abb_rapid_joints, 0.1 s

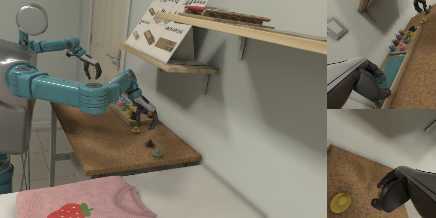R joints 110 56 -91 109 57 -90 86, 589 -320 67, -1 1 -100, 82 -57 -1, 30, tips 16 24 124, 21 69 126, 4 69 125. L joints 86 78 -57 122 84 -59 14, 526 288 121, 15 -9 -98, -85 49 -18, 23, tips 15 -28 124, 21 -65 125, 4 -66 125. Torso joints 169. Base. Camera 13 -1403 563, 49 81 -32, 87 -47 15
T_ROB_R: MoveAbsJ [109.7,56.5,-90.5,108.5,57.0,-90.1,86.4], vmax, fine, tool0;
T_ROB_R: g_MoveTo 30.4;
T_ROB_R: Set_thumb [15.6,24.0,124.2];
T_ROB_R: Set_index [21.3,69.4,125.7];
T_ROB_R: Set_middle [3.8,69.4,125.3];
T_ROB_L: MoveAbsJ [86.4,78.4,-56.9,121.6,83.7,-58.5,14.5], vmax, fine, tool0;
T_ROB_L: g_MoveTo 23.2;
T_ROB_L: Set_thumb [15.1,-27.5,124.5];
T_ROB_L: Set_index [21.0,-65.4,125.4];
T_ROB_L: Set_middle [4.0,-65.9,125.5];
Set_torso [169.1];
Set_base [0.0,0.0,0.0];

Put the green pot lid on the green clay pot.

T_ROB_R: MoveAbsJ [108.6,62.6,-90.3,107.7,56.4,-85.8,80.8], vmax, fine, tool0;
T_ROB_R: Set_thumb [15.8,23.5,124.1];
T_ROB_R: Set_index [21.3,69.3,125.7];
T_ROB_R: Set_middle [3.8,69.5,125.3];
T_ROB_L: MoveAbsJ [86.3,78.3,-57.1,121.5,83.5,-58.4,14.5], vmax, fine, tool0;
T_ROB_L: g_MoveTo 23.0;
T_ROB_L: Set_thumb [15.1,-27.3,124.7];
T_ROB_L: Set_index [21.1,-65.9,125.3];
T_ROB_L: Set_middle [4.3,-66.5,125.5];
Set_torso [170.7];
